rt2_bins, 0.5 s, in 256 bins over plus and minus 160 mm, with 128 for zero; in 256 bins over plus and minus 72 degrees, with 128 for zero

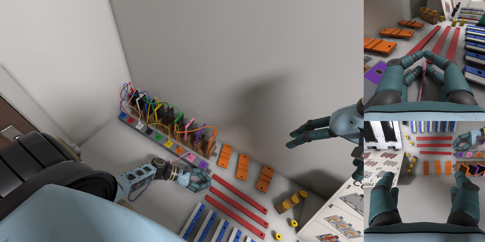R 453 -110 427, 0 0 -100, 0 100 0, 112, tips 19 -66 131, 19 66 131, -19 66 131, -19 -66 131. L 390 109 27, 41 -86 -31, -90 -43 0, 0, tips 19 6 131, 19 -9 131, -19 -11 132, -19 11 132. Base. Camera 116 44 773, 52 36 -78, 57 -82 0

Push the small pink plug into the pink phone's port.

0 128 128 128 128 128 128 0 128 128 128 128 128 128 128 128 128 128 128 128 128 128 128 128 128 128 255 128 125 127 128 131 127 128 133 127 128 123 127 128 128 128
